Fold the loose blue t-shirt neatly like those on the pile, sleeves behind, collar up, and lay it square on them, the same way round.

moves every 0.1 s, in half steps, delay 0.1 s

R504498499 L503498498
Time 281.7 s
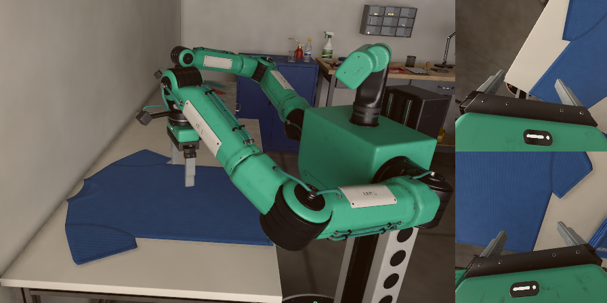C524 R458616603501600500463500593110e538577648 L474603454500600500463500593110e530588391

R509498511503502500500e510488500
R518496529506504501500e528472500
R527494547507506502500e542468502 L504498499
R532496559510508503500e549474504
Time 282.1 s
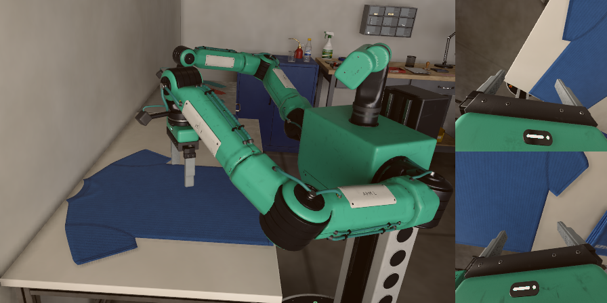C524 R461616609500600503466497594110e544573649 L474603454500600500463500593110e530588391

R534496565512508503500
R535496569512508503500
R538494577514510502500
R542494582514510502500
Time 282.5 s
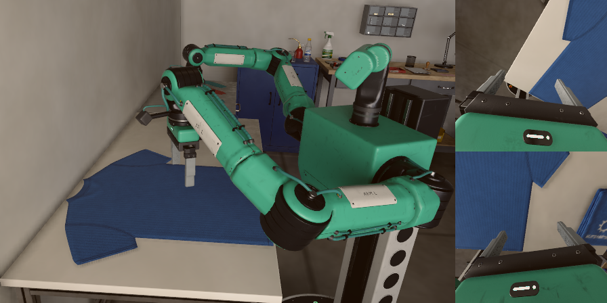C524 R468616625499599512473488595110e557568649 L474603454500600500463500593110e530588391

R545494585515510503500
R544494588515512503500
R544494588515512503500
R546494589517512502500
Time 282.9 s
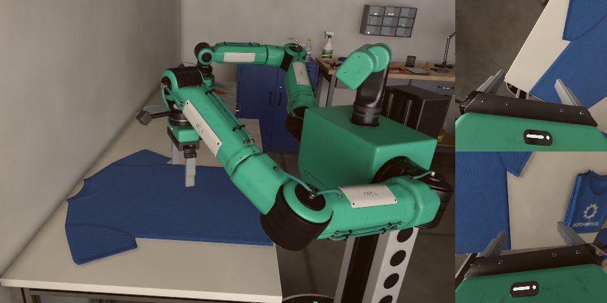C524 R478615644498597523481477595110e571563648 L474603454500600500463500593110e530588391

R545494592517512502500e547494495
R545494592517512502500e543500496
R544494588515512503500 L503498500
R543494586515510503500
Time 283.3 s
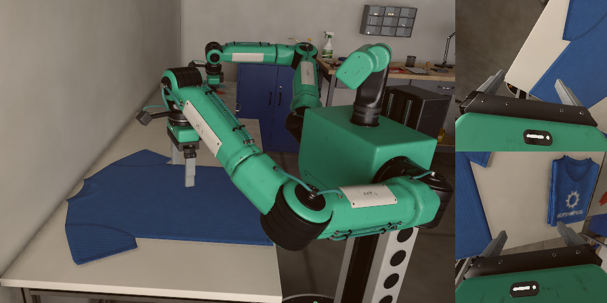C524 R487614664499594535490465593110e582562647 L474603454500600500463500593110e530588391

R542494582515510503500
R540494576512510503500
R538494570512510503500
R534494565512508503500
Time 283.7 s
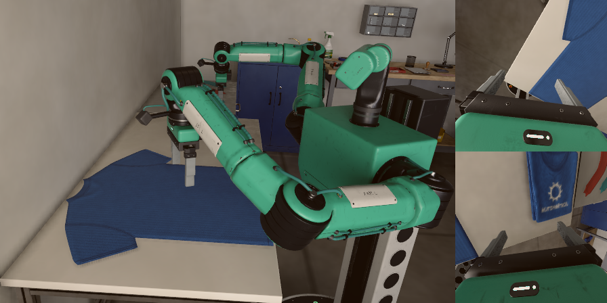C524 R496614682500590544498456590110e589561645 L474603454500600500463500593110e530588391

R531494558511508501500
R527494550508508501500
R519494533506504501500
R510496513
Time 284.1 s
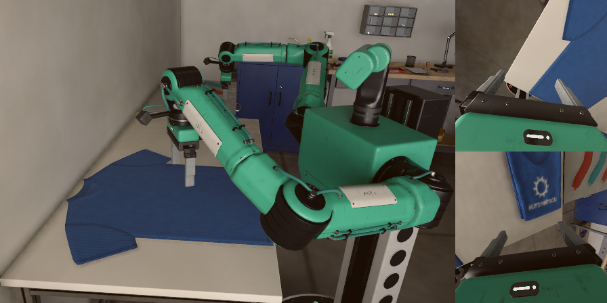C524 R501613693501587549502451587110e591561644 L474603454500600500463500593110e530588391

R504498502503500500500
hold
hold
B498495500
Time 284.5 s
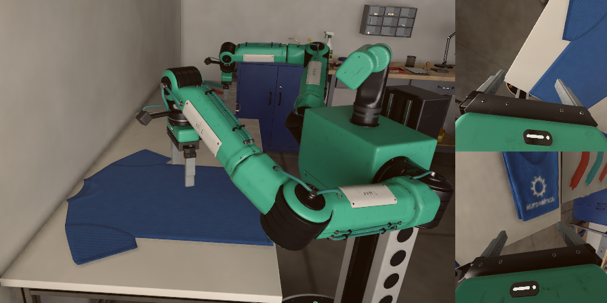C524 R501613693501586550502450586110e592561644 L474603454500600500463500593110e530588391

B493484500
B486471500
B481460500
R505504509 B479454500
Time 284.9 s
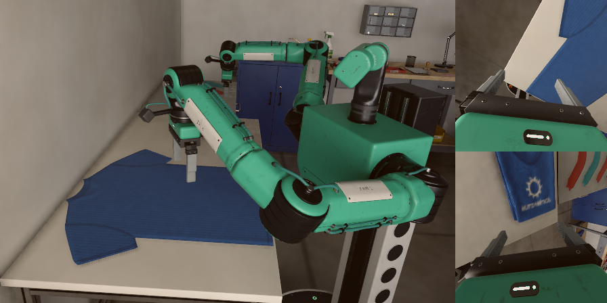C524 R502613705501586550502449586110e592561657 L475603466500600500463500593110e531588404

B480456500
B483463500
B489476500
hold
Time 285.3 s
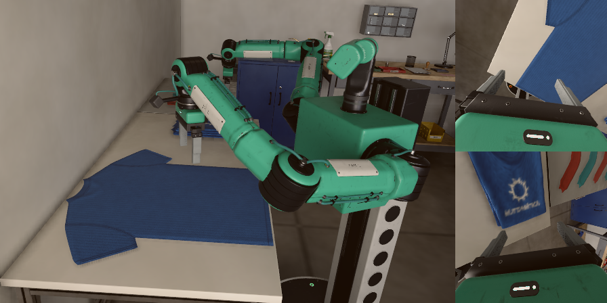C524 R503614724501587550502450587110e593561674 L476603485500600499463501593110e532588421

hold
hold
hold
hold
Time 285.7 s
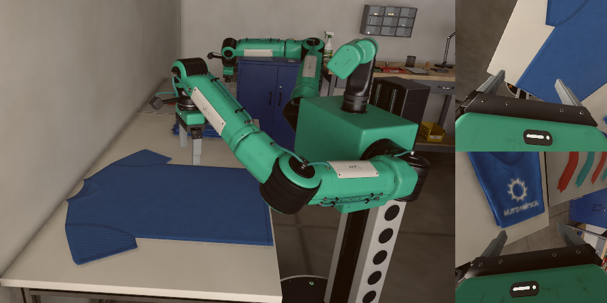C524 R503612722501586550502450586110e593561674 L476603483500600500463500593110e532588421

hold
hold
hold
hold
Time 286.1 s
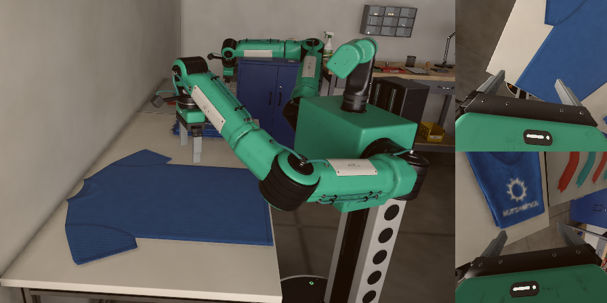C524 R503613723501586550502450586110e593561674 L476603484500600500463500593110e532588422

hold
hold
R500500497
R494506492498500501500
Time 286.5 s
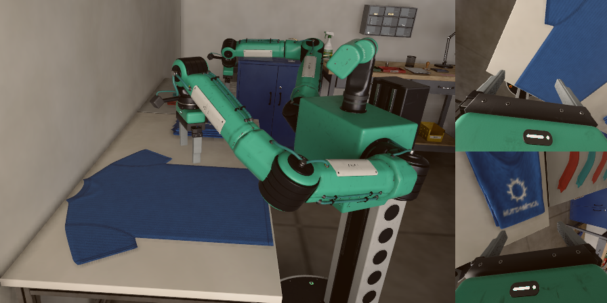C524 R503613723501587550502450586110e593561674 L476603484500600500463500593110e532588422

R482514487497498502500
R472522481494498502500e475524517
R463530476494498502500e469532522
R452538469493496503500e460536524
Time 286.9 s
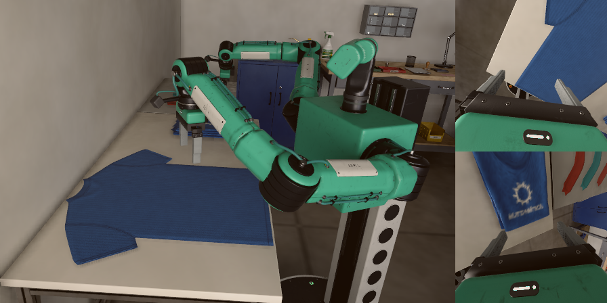C524 R497618719500588547502453588110e589565678 L476603484500600500463500593110e532588422

R444544458491496505500e456540525
R435548447489496506500e446546525
R427550438489494506500e440552525
R423550429488494504500e433556522
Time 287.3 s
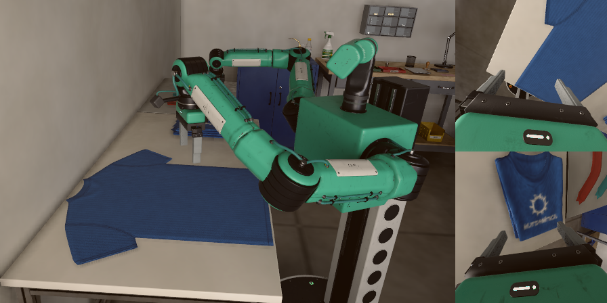C524 R482629709495591540500460592110e578575683 L476603484500600500463500593110e532588422

R417552418487494506500e424560520
R414550408486492508500e419560514
R412544393486492508500e414562507
R410540380485490507500e406564501
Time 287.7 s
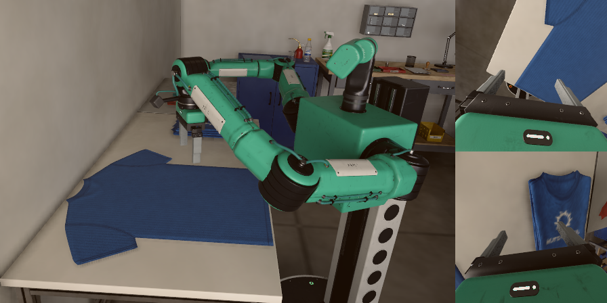C524 R462641688489595530497470595110e561588686 L476603484500600500463500593110e532588422

R410534372485490507500e403562493
R413526362485490510500e398560484
R418518353485490510500e397560477
R427510348486490508500
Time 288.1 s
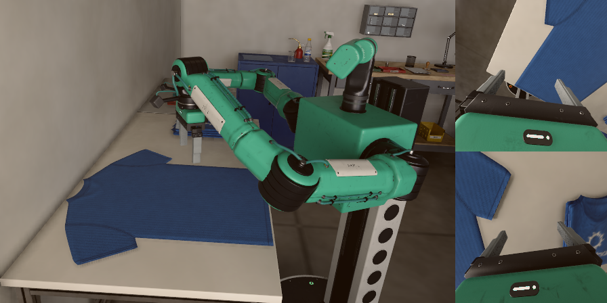C524 R442648659482597518491480598110e539601683 L476603484500600500463500593110e532588422

R434502340486490508500
R444498340485490507500
R455494344487490506500e401538443
R466490345490490503500e407530438
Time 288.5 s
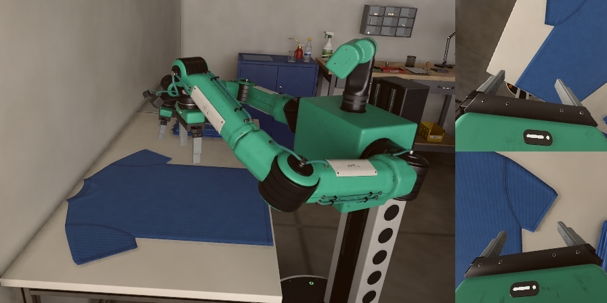C524 R429649624477597506485490598110e518611673 L476603484500600500463500593110e532588421

R475484346491490505500
R485480353493490503500
R493476363493490503500
R497476372493490503500
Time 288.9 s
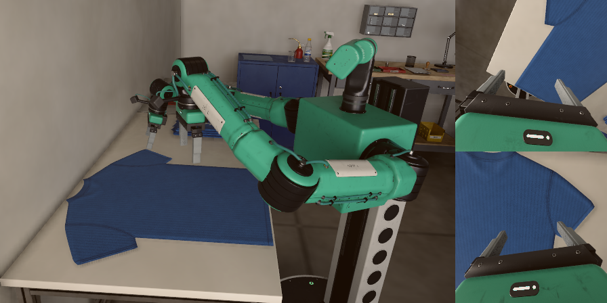C524 R424645591474597499477495597110e500616658 L476603484500600500463500593110e532588422

R502474381493492503500e443502435
R508474391495492504500e450498437
R509472403495492504500
R512476416495494504500
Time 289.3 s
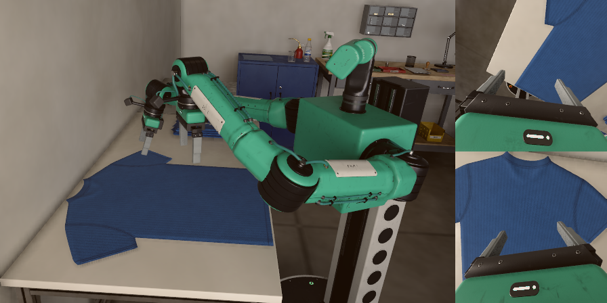C524 R425640567472596493471499596110e489616644 L476603484500600500463500593110e532588422

R512480432497496502500
R512482444498496501500
R510486458498496501500
R508490471
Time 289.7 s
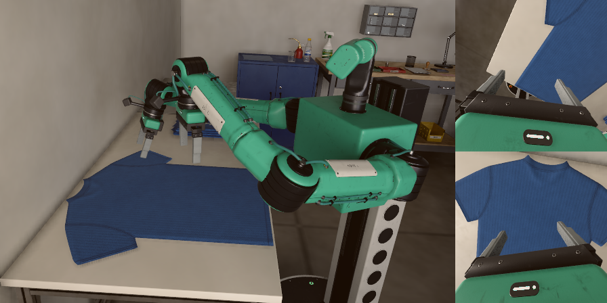C524 R427637554471595491469500595110e484616636 L476603484500600500463500593110e532588422

R506494485
hold
hold
hold
hold
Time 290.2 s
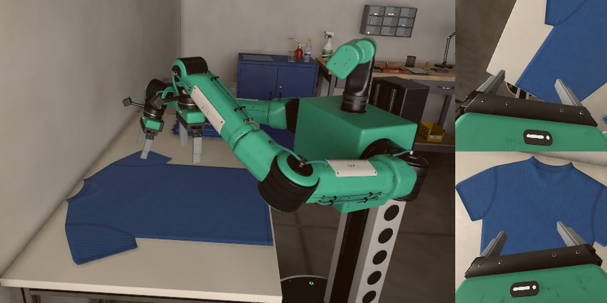C524 R427636553471595490468500595110e483616635 L476603484500600500463500593110e532588422

R504496499
hold
R504496499
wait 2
R497496474500498503495 L520510502500502500495e508496488
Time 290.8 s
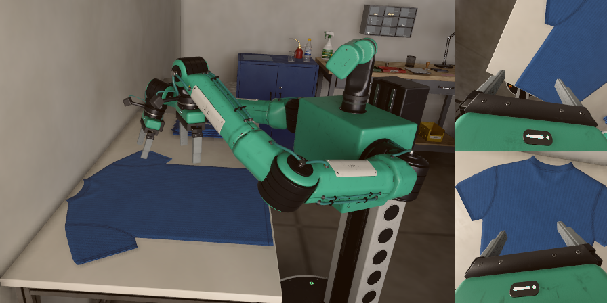C524 R428636553471595490468500595110e483616635 L476603484500600500463500593110e532588422

R489498448498496504489 L537524504500506500489e520492471
R485500427498496504500 L548532503500508500500e525484467
R484500418498496504492 L553538506500508500492e529476466
R481504413498494504500 L560546511500510500500e532472467
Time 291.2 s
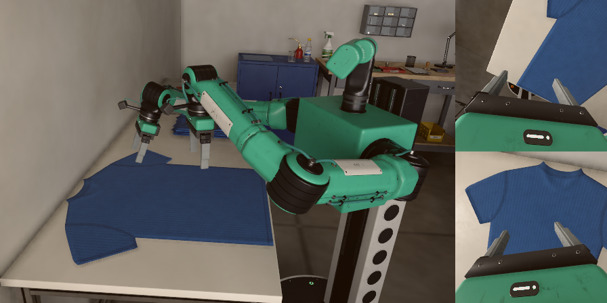C524 R424637538469594488466500594091e478617623 L485610485500600499468501595091e538584415

R480506411498494507491 L564550510502510499491e532480467
R479510407498494507500 L567556510502512499500e523500471
R478512402498492507491 L568560512502512499491
R477516401498492507500 L568566512502512499500
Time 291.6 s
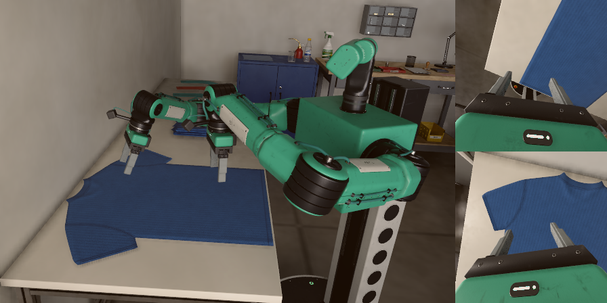C524 R419639518466593485461500592073e473617606 L499623488500600499476501597073e543583408

R475520402496492508492 L568570512501512502491
R477520403496492508500 L568572515500512500500
R478524408497494505493 L567572516500512500493
R479534412497494505500 L564574516502514499500
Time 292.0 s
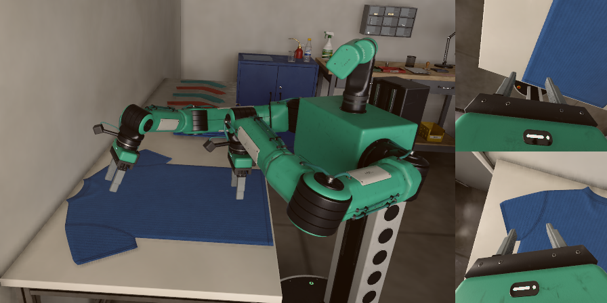C524 R413644497463591482456500590058e472618588 L513639491499600500485500599057e544592404

R479544417497494505493e505508427 L561576513502514499493
R480552424497494505500 L558576512500512500500
R481556431497496505495 L554572513500512500494e497540500
R484562438498496504500 L550568514500512500500e495536504
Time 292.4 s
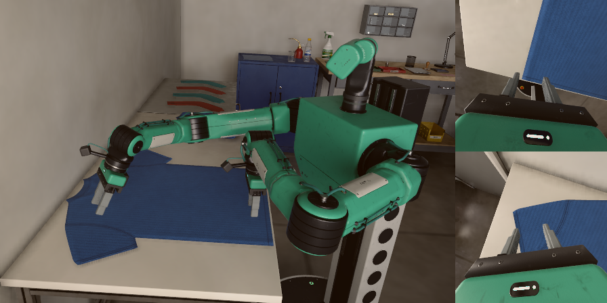C524 R408656480461590479452500588046e473621572 L526656494500600500495500600044e544601403

R486558447498496504496 L543564512500510500496
R488552456498496504500 L536556510500508500500
R491546463497496502500 L530546509500508500500
R495524481 L518526506
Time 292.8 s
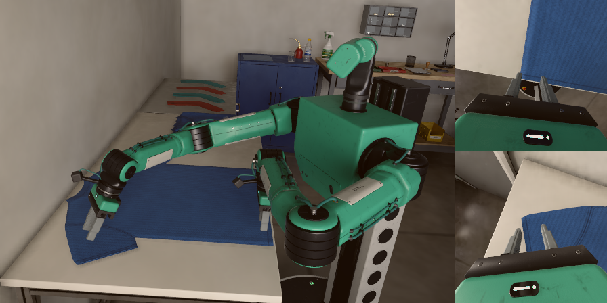C524 R405668469460589477449500586042e477625561 L534669496500600500502500600040e543609404

R499506496
hold
hold
hold
hold
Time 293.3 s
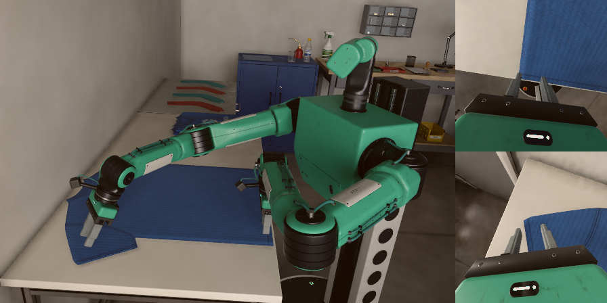C524 R405669468460588476449500586042e477625560 L534670496500600500503500600040e543609405

hold
R502498503
hold
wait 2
R502506503 L504508502
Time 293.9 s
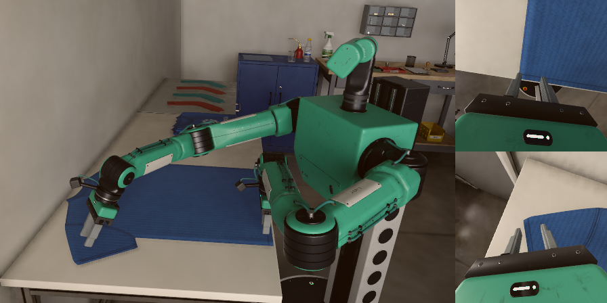C524 R405669469460588476449500586042e477625560 L534670496500600500503500600040e543609405

R501516504 L506518501
R501526504 L507524499
R502528506 L506528498
R502524506 L504526499
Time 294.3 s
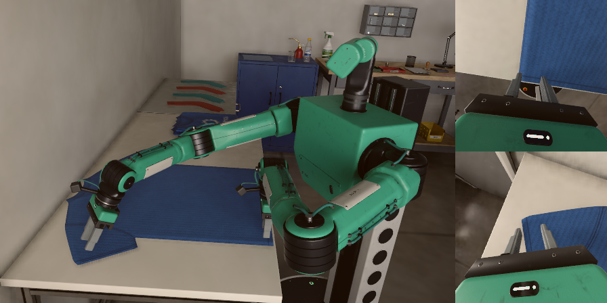C524 R405674469460588476449500586042e477628561 L535675496500600500503500600040e543613404

R502520506 L506522501
R502512503
L503502500
hold
